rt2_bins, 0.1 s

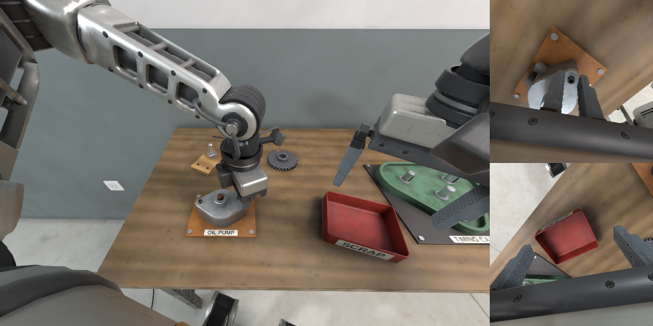R 308 -115 1017, 0 1 -100, 26 97 1, 110. L 321 101 889, 0 0 -100, -75 -67 0, 19. Base. Head 19 44. Camera 118 26 1210, 68 23 -70, 32 -95 0

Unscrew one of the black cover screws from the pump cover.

0 128 128 128 128 128 128 0 128 128 128 128 128 84 211 128 128 128 128 128
